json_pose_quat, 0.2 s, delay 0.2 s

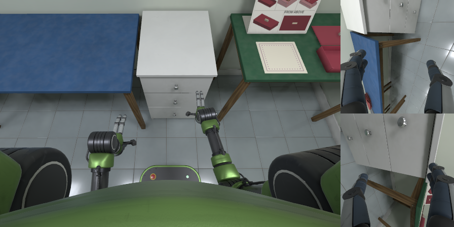R 541 -168 736, 85 1 -53, 53 0 85, 126, tips 0 -75 145, 12 74 147, -12 74 147. L 324 222 871, 69 0 -72, -72 1 -69, 126, tips 0 75 145, 12 -74 146, -12 -74 146. Base. Head 0 66. Camera 91 0 1610, 41 0 -91, 0 -100 0
{"right": {"position": [0.541, -0.168, 0.736], "rotation": [0.343, 0.615, 0.620, 0.345], "gripper": 0.126, "thumb": [0.000, -0.075, 0.145], "index": [0.012, 0.074, 0.147], "middle": [-0.012, 0.074, 0.147]}, "left": {"position": [0.324, 0.222, 0.871], "rotation": [0.263, -0.653, 0.660, -0.263], "gripper": 0.126, "thumb": [0.000, 0.075, 0.145], "index": [0.012, -0.074, 0.146], "middle": [-0.012, -0.074, 0.146]}, "base": [0.000, 0.000, 0.000], "head": [0.001, 1.153]}

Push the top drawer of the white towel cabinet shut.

{"right": {"position": [0.484, -0.184, 0.765], "rotation": [0.319, 0.630, 0.630, 0.323]}, "left": {"position": [0.323, 0.222, 0.871]}, "head": [-0.001, 1.154]}
